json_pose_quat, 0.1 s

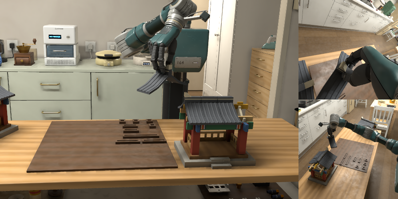R 689 -197 309, -1 -1 -100, 67 -74 0, 13, tips 15 34 124, 24 62 125, 6 62 125, -10 42 56, -22 42 51. Base. Camera 1747 -368 480, -96 11 -25, 11 99 3
{"arm": {"position": [0.689, -0.197, 0.309], "rotation": [0.001, 0.933, 0.360, -0.007], "gripper": 0.013, "thumb": [0.015, 0.034, 0.124], "index": [0.024, 0.062, 0.125], "middle": [0.006, 0.062, 0.125], "ring": [-0.010, 0.042, 0.056], "little": [-0.022, 0.042, 0.051]}, "base": [0.000, 0.000, 0.000]}

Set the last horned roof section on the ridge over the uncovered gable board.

{"arm": {"position": [0.690, -0.167, 0.314], "rotation": [0.001, 0.922, 0.388, -0.007], "gripper": 0.001, "thumb": [0.016, 0.049, 0.120], "index": [0.023, 0.055, 0.123], "middle": [0.005, 0.054, 0.122], "ring": [-0.011, 0.042, 0.056]}}
